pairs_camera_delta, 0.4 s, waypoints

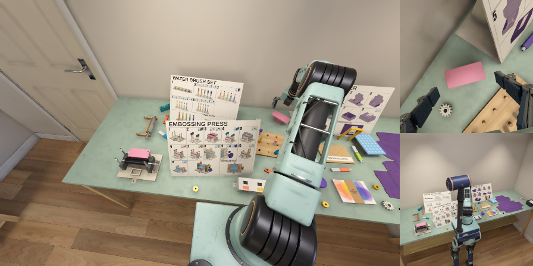R 511 -125 905, 19 44 88, 68 59 -44, 126. Base. Head 6 53. Camera 756, 0 -60 -80

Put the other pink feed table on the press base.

position x=+2 y=+25 z=+46 rotation rx=+0.3 ry=+0.0 rz=-1.1 | base forward=+0 left=+0 turn_left=+0.0
